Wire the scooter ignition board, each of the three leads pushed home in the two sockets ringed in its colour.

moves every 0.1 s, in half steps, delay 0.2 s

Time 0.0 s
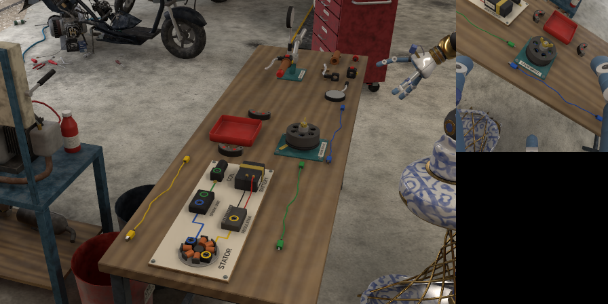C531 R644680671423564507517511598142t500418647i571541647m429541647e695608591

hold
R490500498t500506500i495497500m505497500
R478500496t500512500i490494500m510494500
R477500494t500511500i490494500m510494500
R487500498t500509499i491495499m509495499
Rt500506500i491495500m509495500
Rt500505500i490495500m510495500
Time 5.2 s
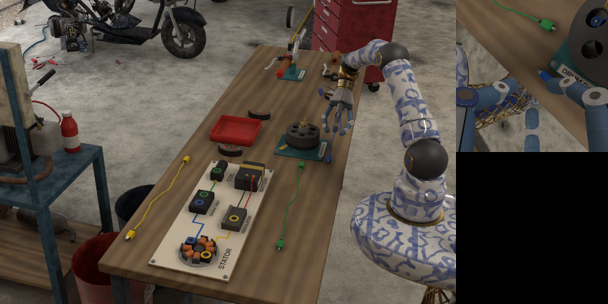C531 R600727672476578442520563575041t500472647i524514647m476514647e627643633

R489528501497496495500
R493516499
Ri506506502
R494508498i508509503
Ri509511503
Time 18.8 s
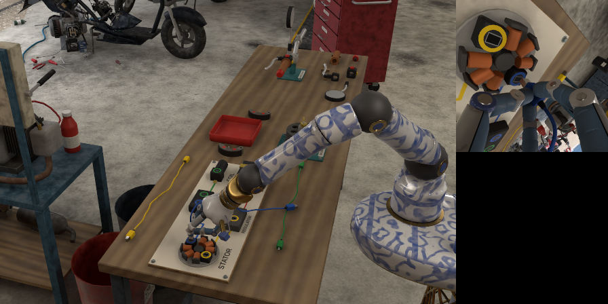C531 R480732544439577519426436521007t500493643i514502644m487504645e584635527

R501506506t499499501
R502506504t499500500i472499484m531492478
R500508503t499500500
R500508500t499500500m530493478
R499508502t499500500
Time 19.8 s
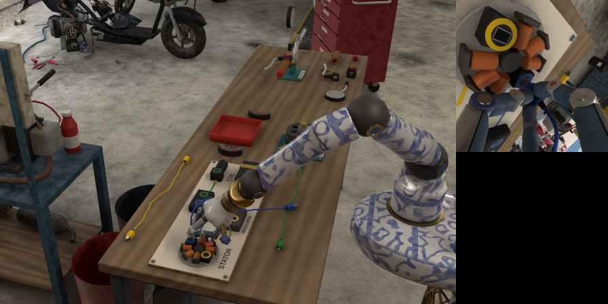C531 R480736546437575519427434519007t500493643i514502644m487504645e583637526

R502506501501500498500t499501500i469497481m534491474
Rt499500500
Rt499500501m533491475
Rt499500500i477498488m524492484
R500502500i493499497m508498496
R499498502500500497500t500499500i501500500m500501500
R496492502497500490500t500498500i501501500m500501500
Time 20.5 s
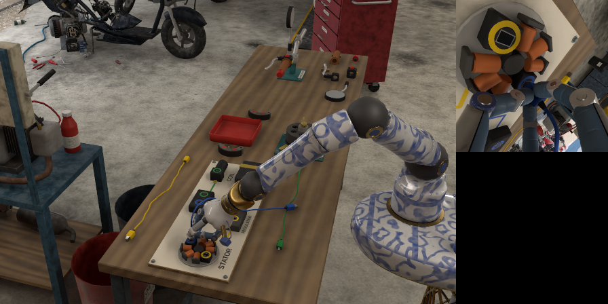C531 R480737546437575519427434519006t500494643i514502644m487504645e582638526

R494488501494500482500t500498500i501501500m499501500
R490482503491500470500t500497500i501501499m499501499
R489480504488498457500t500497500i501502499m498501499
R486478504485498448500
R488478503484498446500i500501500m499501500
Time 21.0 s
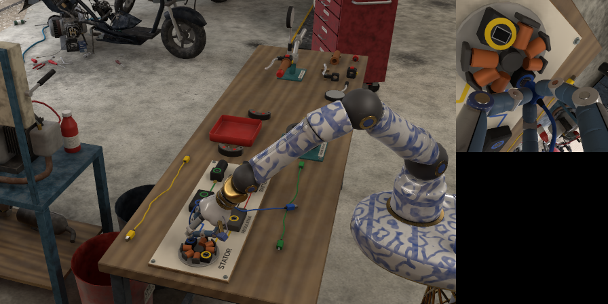C531 R480736546447583516420444521012t500491643i517503644m485506645e579636535

R490484503486498450500t500499500i499500500
R495490503488498460500t500495502i499501502m499503501
R499496502491500475500t500493503i500503502m498504502
Rt500493503i501504502m498504502
Rm499504501
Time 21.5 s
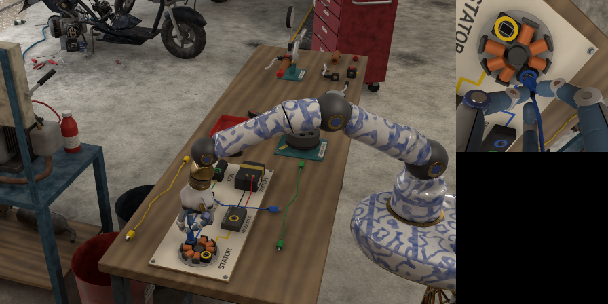C531 R478732547486599505404485524016t500488643i517505644m483507645e565648550

Rt500497501i501503501
Rt500499501i500501501m501500500
R499500502t500504501i496499501m504497500
R497500500
Rt500505500i495498500m504497500
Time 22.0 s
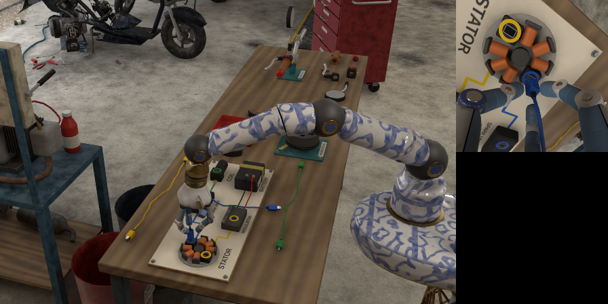C531 R478732546490599503404490525025t500480646i517510646m482511647e564651551

Rt500506500i495497500m504497500
R500500500t500506500i495497500m504497500
Rt500506500i495497500m505497500
Rt500506500i495497500m505497500
R500500500t500506500i494497500m505497500
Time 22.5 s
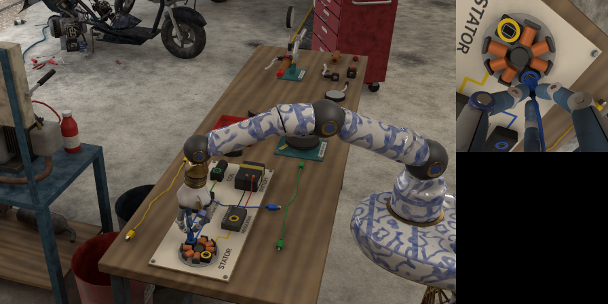C531 R478732546490599503404490525009t500489647i511506647m488507647e563652551

R500502500t500506499i496498499m500500499
R502506501t500506497i492495496m508496496
R502510501t500511493i485491490m516491491
R502512501t500516490i479487485m522487486
R502516501
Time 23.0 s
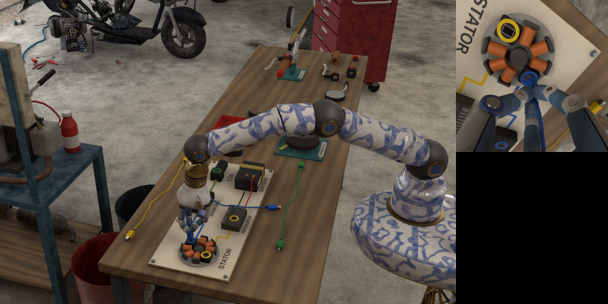C531 R478732546490599503404489525002t500494648i508506648m490506648e564651551

R503520500
R504524501
R502526501
R502524501
R502528501
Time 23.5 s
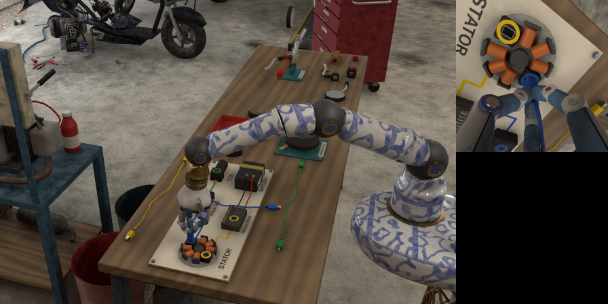C531 R478733546489599503404489525000t500494647i507504647m491505647e564651551

R502530501
hold
R500530503500500497500
hold
hold
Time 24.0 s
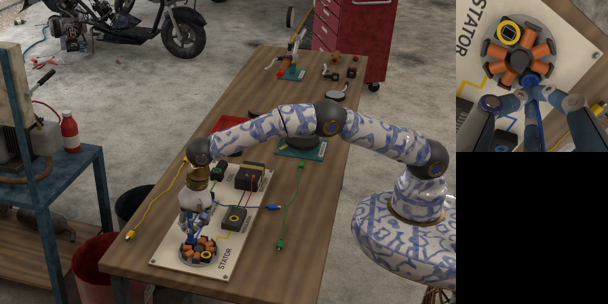C531 R478734546489599503404488525000t500495647i507504647m491505647e564651551

R500520503
R500512503
R500502503
R500494503
R500490503
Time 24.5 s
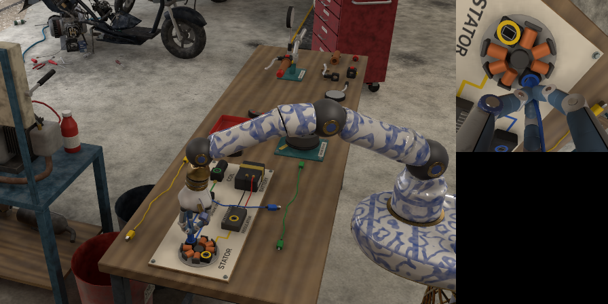C531 R478734546489599503404488525000t500495647i507503647m491505647e564651551

hold
R500496500t500512494i485492491m516491491
R500502500t500513493i483492490m518490490
R502506501t500512493i485493491m516491491
R502510501
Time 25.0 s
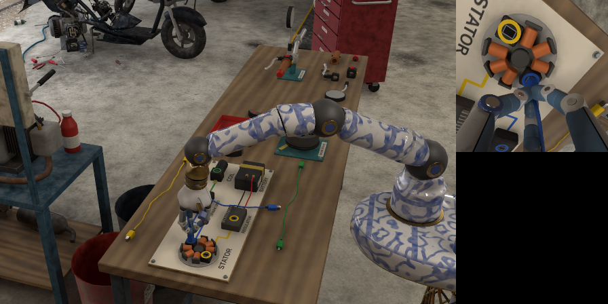C531 R478733546490599503404490525000t500494647i507502647m491505647e564651551

Rt500513493i484493490m517491490
R500510500t500514492i482492489m519490489
Rt500516491i481491487m520489487
Ri480490486m521489486
Ri480491487m521489487
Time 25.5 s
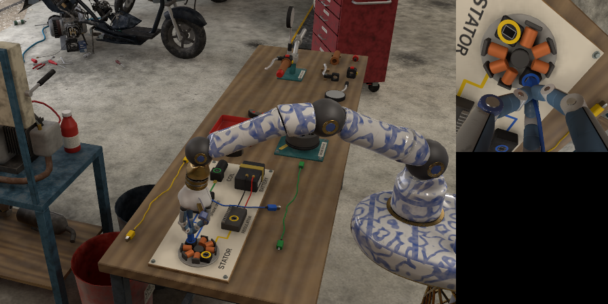C531 R478733546489599503404489525000t500494647i507502647m491505647e564651551

R502506501t500507494i489496492m513493491
R502502501t500490498i505505498m497502497
R500500500t500479499i516512500m486509499
R500494500t500477501i518513501m484510500
R500492500t500486501
R502492501i506504501m494504501
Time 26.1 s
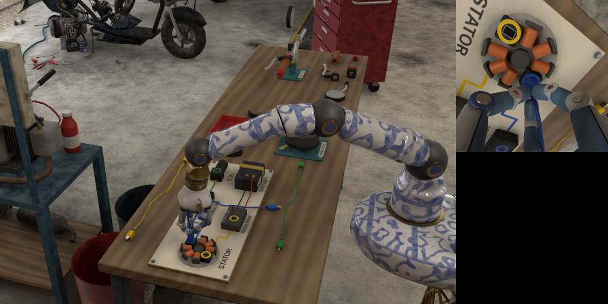C531 R478734546490599503404489525012t500485645i512505645m488507645e564651551

R502488501
R504480501
R513468503503498502500t500501500
R525456507506496502500
R544444512510492503500
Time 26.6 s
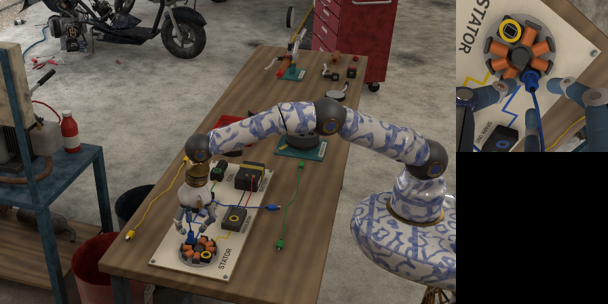C531 R479731546490599503404489525042t500471646i525514647m475514647e564650551

R562442518516488502500
R583448524523486500500
R597458528528484497500
R609472533531482489500
R615482535533484480500
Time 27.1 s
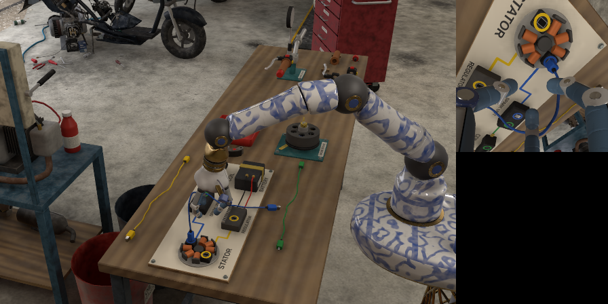C531 R491718550486598513402484516041t500472646i525514647m475515647e578632549

R618488535531484471500
R617492536527486463500
R615494538520488452500
R614496539513488444500
R611496540502490440500
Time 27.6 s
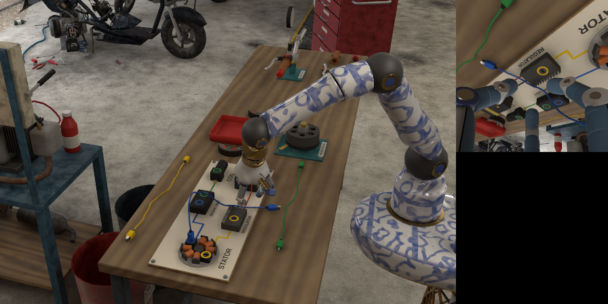C531 R521712560500593536400500498041t500472646i525514647m475515647e594619547

R611496540490494439500
R607496539480496441500
R600496535475498447500
R588496531473500456500
R573496527476502466500
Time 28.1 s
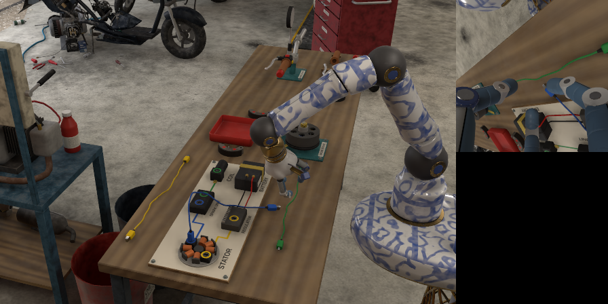C531 R551711569540584535412547488041t500472646i525514647m475515647e596617552

R555498521483502476500
R540500514488502486500
R525500507
R513500506498500496500
hold
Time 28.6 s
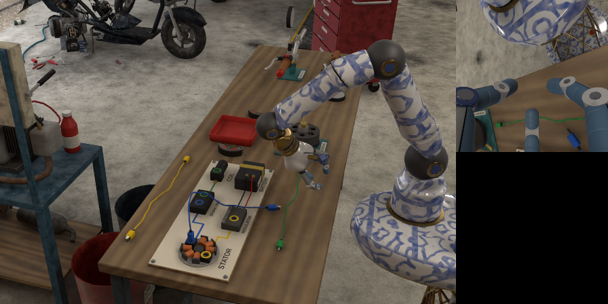C531 R569710575561576520427564478041t500472646i525514647m475515647e598615558

R502500501
hold
hold
R500498500
R500490500e501490496
R500472500e501474496
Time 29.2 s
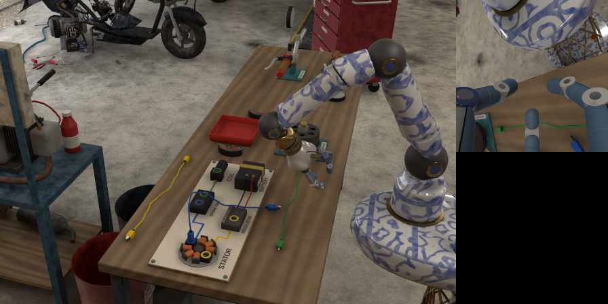C531 R571710575562576520428565477041t500472646i525514647m475515647e598615558

R500458500e501460498
R500452500e503454500
R500458500e500456500
R500470500e496466499
hold
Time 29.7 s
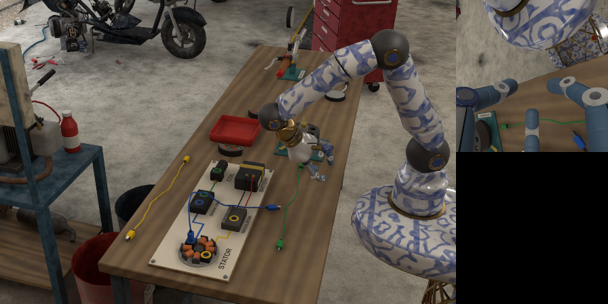C531 R571702575562576520428565477041t500472646i525514647m475515647e599608558

hold
R500500500
hold
hold
B500498500
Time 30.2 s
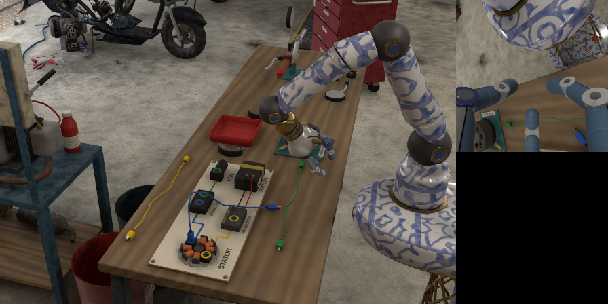C531 R571699575563576520428565477041t500472646i525514647m475515647e598604558

B502488499
B506473499
B508462498
B508464498
B505476499
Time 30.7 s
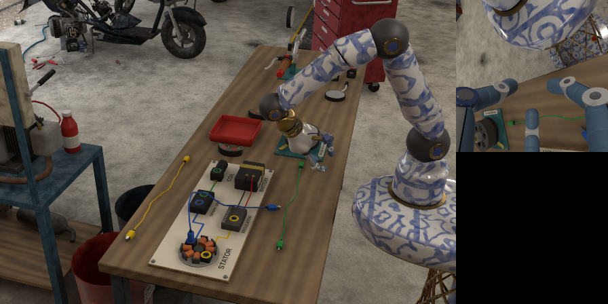C531 R571698582563576520428566477041t500472646i525514647m475515647e598604563

B504491500
B507502500
B516507500
B525509500
B533511500
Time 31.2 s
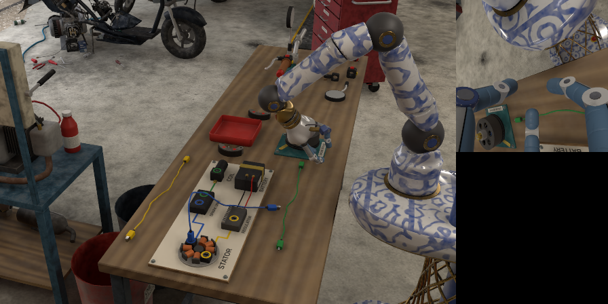C531 R571698591562576519428565477041t500472646i525514647m475515647e598604574

B538513500
B541515500
B542515499
B540514499
B536512500
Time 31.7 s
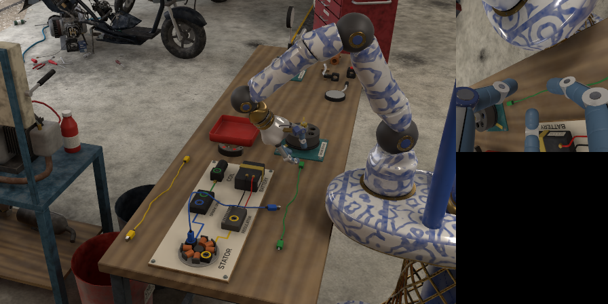C531 R551699590563576519428565477041t500472646i525514647m475515647e580604573

B529510500
B521507500
B512504500
hold
hold
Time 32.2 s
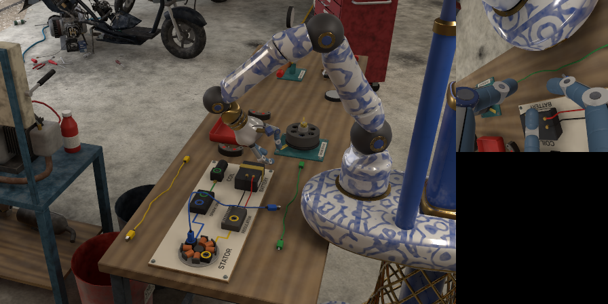C531 R534699590563575519428566478041t500472646i525514647m475515647e562604572

hold
hold
hold
hold
R500508500
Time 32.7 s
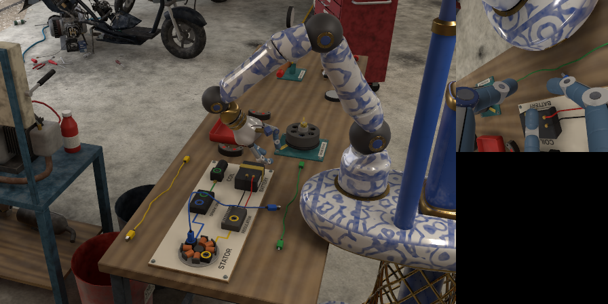C531 R534699590563576519428565478041t500472646i525514647m475515647e561604572

R500520500
R500540500
R500560500
R498582499
R498598499
R500602497
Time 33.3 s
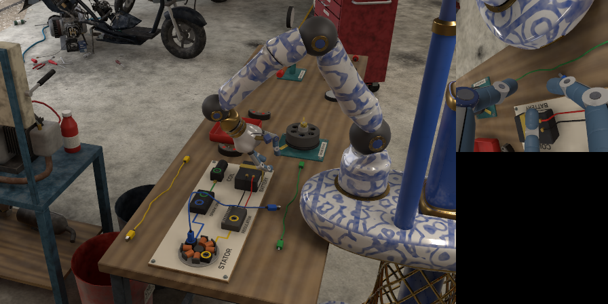C531 R534706590563575519428566478041t500472646i525514647m475515647e557606572

R500594497
R498576499
R500556500
R500534500
R500518500
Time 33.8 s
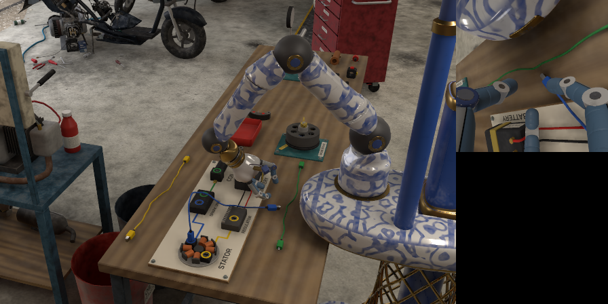C531 R534730589563575519428566478041t500472646i525514647m475515647e543618570

hold
R500502500
hold
hold
R503506502503506502500t500502500i497498500m503498500
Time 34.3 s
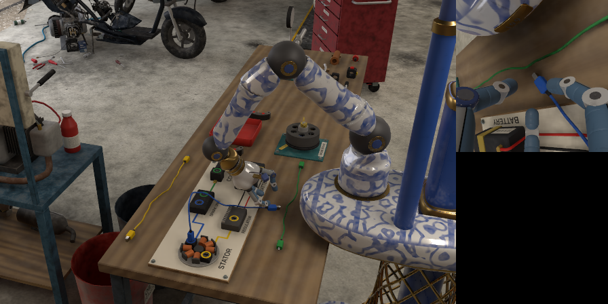C531 R534736589563576519428566478041t500472646i525514647m475515647e540620570

R506516502508512506500i497498499m503498499
R509528505509514507500t500506498i491495496m509495497
R511534506511516509500t500501500i499499500m501500500
R511536506509514507500t500504499i494496498m505497498
R510532503506510505500t500500501i502501501m498501501
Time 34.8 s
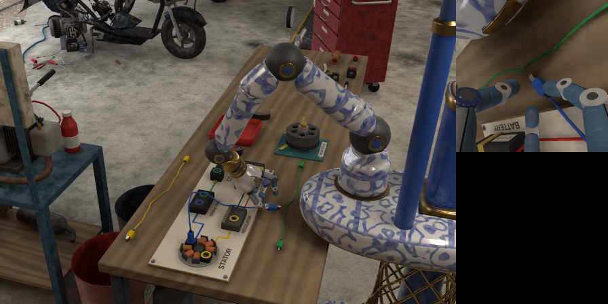C531 R535740590561577519424564487030t500476646i519511645m481511645e539621570

R506524502t500503499i496498499m504497499
R503514502t500499501i503502502m498501502
hold
Ri503502501
R500500500
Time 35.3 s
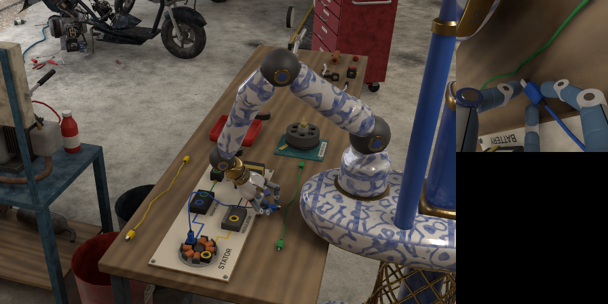C531 R537746591560578518422562494028t500477646i519511646m481511646e536625569

hold
Rt500503500i497498500m503498500
R500502500t500505500i493496500m505497500
R500504500500502500500t500505500i496498500
R500504500t500505500i496497500m505497500
R502504501t500505500i496497500m505497500
R502504501t500501499i498499499m503499498
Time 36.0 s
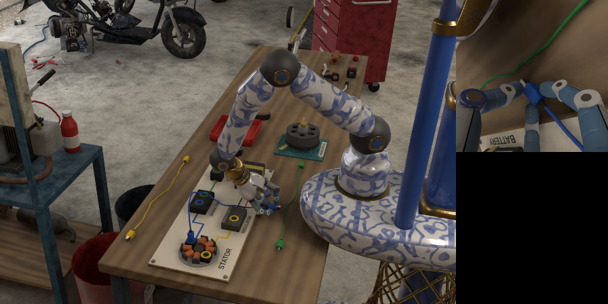C531 R537747591560578518422562494022t500481647i516509647m483509647e536625569

R500504500t500503498i493497496m507497496
R500504500t500507496i488494493m512494493
Rt500509496i485493492m515493492
hold
hold
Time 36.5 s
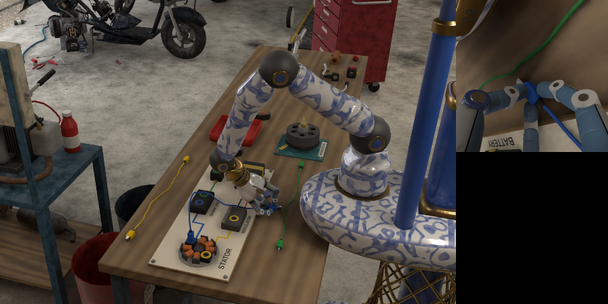C531 R537748591560578518422562495013t500487645i515506646m486506646e535626569

Rt500504498
Ri486496493
R500494500
R500486500
R500478500t500503498m515496492
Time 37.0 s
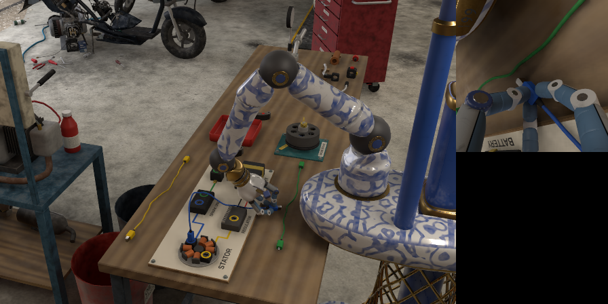C531 R537748591560578518422562495011t500489643i514505645m486505646e535626569

R500476500
R500474500
R502474501i485496493
R502482501
hold
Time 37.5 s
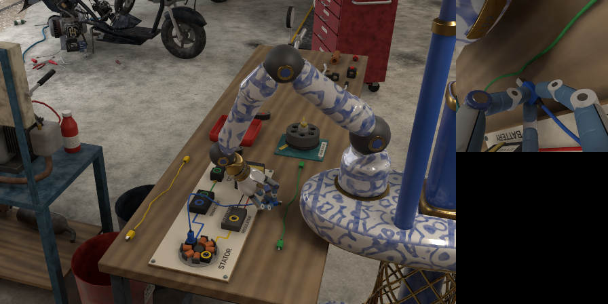C531 R537742591560578517421562495010t500490643i514505645m486505645e538623569

Ri485497492
Rt500502499m515497492
Rt500505498i482495490m518495490
R498494499503498502500t500512493i474490483m526490482
R497486498509498505500t500513493i472490482m528490481
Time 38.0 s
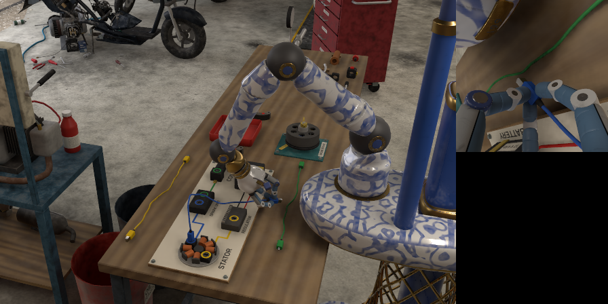C531 R537741591560578517422562495010t500490643i514505645m486505645e539621570

R495474496518498509500i472490481m528490481
R491464495526498515500t500509495
R484454495533496523500m529490480
R475450496537494531500i472490481
R465454496538494540500
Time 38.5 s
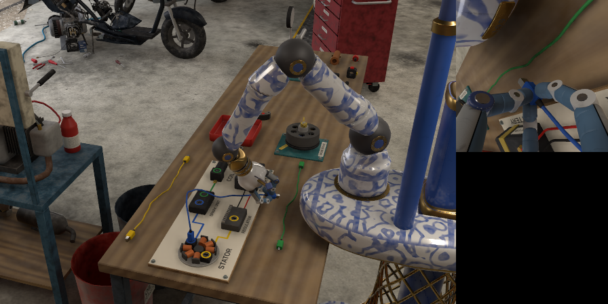C531 R535735591553579530417555502008t500493642i514505645m487505645e544617564

R457458494537494547500i471490480
R449468493531494552500
R444476494523494556500m529491480e550484458
R438484495513494558500i471491480e545488464
R434490497503494561500e541490471
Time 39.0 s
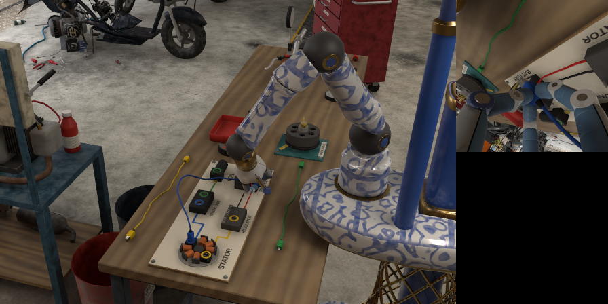C531 R524724590519580557402517509008t500493642i514505645m487505645e559609553

R434496500493494561500m530491480
R434500500484494559500t500508496
R436504498476494557500i470491480
R436508498468494551500m530491479
R437514499461494543500t500507496i470491479
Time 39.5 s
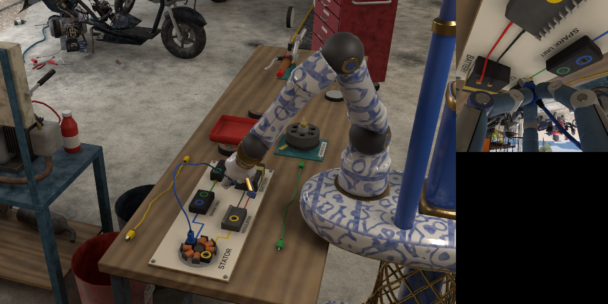C531 R505723590474580554407465506008t500493642i514505645m487505645e569607545

R439516500459494536500
R446518501463494532500
R452520503469494524500m531491479
R464522505478496516500
R475520506485496509500t500506496m531491478
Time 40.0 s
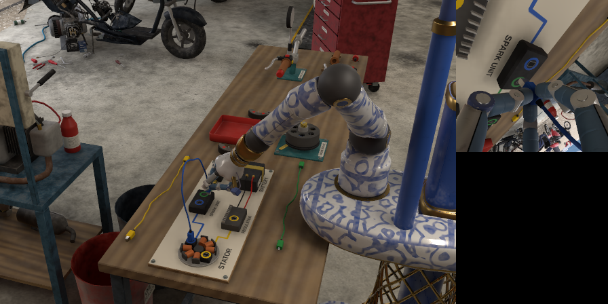C531 R489727589445579527423439519008t500493642i513505645m487505645e565619529

R485514503494498505500i469491478
R493510502t500506497
R497506500499500502500
hold
Rt500506497i469491479
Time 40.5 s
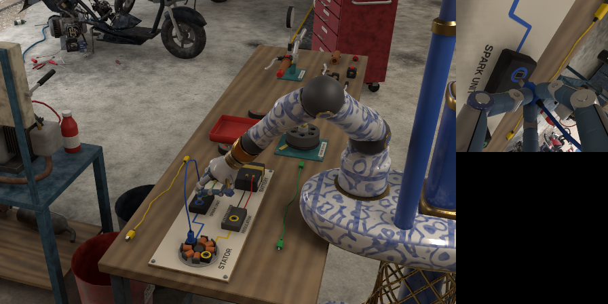C531 R484731589440578518426437523008t500492642i513505645m487505645e556626528

hold
Rt500505497i469491478
R500500500m531492478
R500502500501500498500
R500504500
R500504500500502497500t500505498
R498506499t500504498
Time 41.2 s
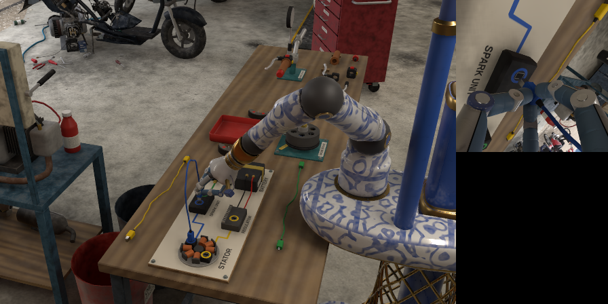C531 R484731589440578518426437523008t500492642i513505645m487505645e556627528

R500506500i469492478
R500508500
R499508502
R499508502t500504498
R500508500i469492479e496516489
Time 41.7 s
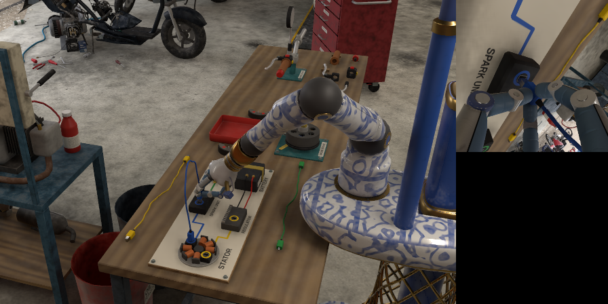C531 R484733589441578519425438524008t500492642i513505645m487505645e555627528

R501510498m531493478e494518488
R501512498t500503499m531493479
R500510500
hold
hold
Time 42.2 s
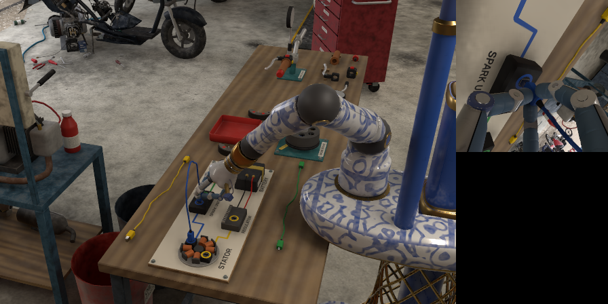C531 R484735589440578519426438524008t500492642i513505645m487505645e554630526

R500500500t500502499i478491486m523491485
R500498500500500497500t500501500i491498496m509498496
R500496500497500490500t500499500i500501500m500501500
R497492500495500484500i501501500m499501500
R496490502493500479500t500498500i501501500m499501500
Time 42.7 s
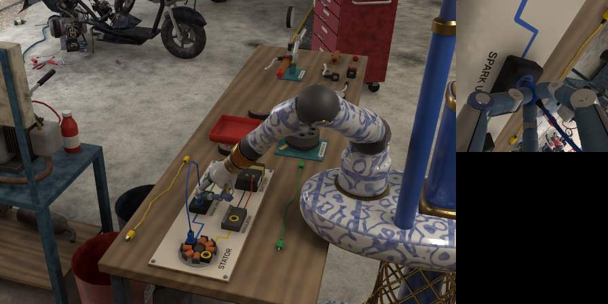C531 R484735589441578519425438524009t500492643i514505645m486505645e554630527

R496488502493500477500t500498500i501501500e500432604
R493484499491498475500t500498500m500501499e501446597
R487482500491498473500m500501499e494480546
R489484501488498460500i499500500e475526486
R496490505487500452500t500498500m500501500
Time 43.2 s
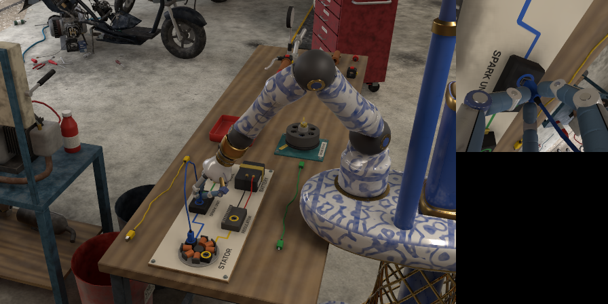C531 R483733589456589514416454527014t500489643i516507645m484506645e553616547

R499492507488502453500t500495502i500501500m499502501
R499494507491502465500t500493503i501502501
Rt500494503i502503501m498502501
Rt500496502m499502501
hold
